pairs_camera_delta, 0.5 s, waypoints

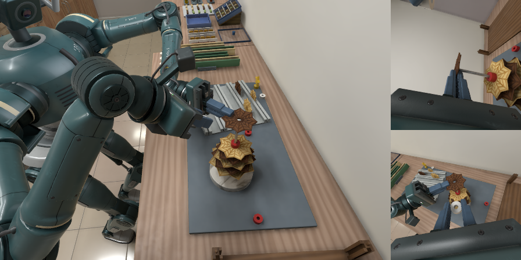R 11 -24 433, 60 14 79, 61 56 -56, 23. L 84 -40 552, 78 44 -44, 3 68 73, 4. Base. Camera 635, -4 -68 -73

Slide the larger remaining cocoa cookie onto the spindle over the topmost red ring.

R: grip=-3 | L: position x=+1 y=+7 z=+8 grip=+3 | base forward=+0 left=+0 turn_left=+0.0
